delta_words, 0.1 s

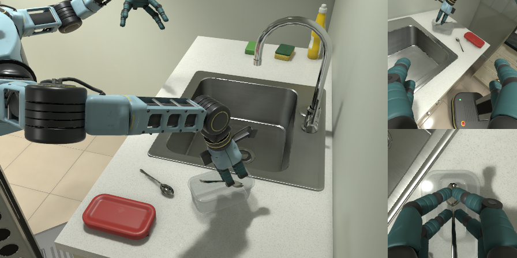R 92 645 623, 29 95 12, 38 0 -93, 0, tips 19 -7 130, 19 6 130, -19 10 131, -19 -8 131. L -162 430 1101, 25 46 -85, -89 -24 -39, 112, tips 19 66 131, 19 -66 131, -19 -66 131, -19 66 131. Camera 1626, -1 62 78, 100 1 0

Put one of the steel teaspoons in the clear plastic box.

R down 16 tipaway 0t500502499i500497498m500496498r500504498 L right 0 tipaway 0
